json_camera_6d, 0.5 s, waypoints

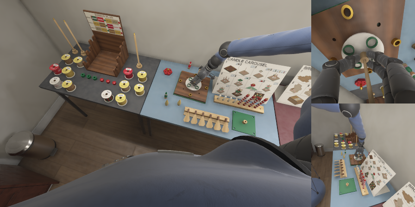R 321 -180 1078, -27 38 89, -64 62 -46, 14, tips 0 -19 176, 15 18 177, -15 17 177. Base. Camera 931, 0 -48 -88
{"arm": {"position": [0.321, -0.180, 1.078], "rotation": [0.718, 0.693, -0.071, -0.640, 0.616, -0.460], "gripper": 0.014, "thumb": [0.000, -0.019, 0.176], "index": [0.015, 0.018, 0.177], "middle": [-0.015, 0.017, 0.177]}, "base": [0.000, 0.000, 0.000]}

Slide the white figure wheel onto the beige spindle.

{"arm": {"position": [0.322, -0.180, 1.079], "rotation": [0.717, 0.693, -0.071, -0.640, 0.615, -0.460], "gripper": 0.029, "thumb": [0.000, -0.028, 0.176], "index": [0.015, 0.024, 0.178], "middle": [-0.015, 0.024, 0.178]}, "base": [0.000, 0.000, 0.000]}
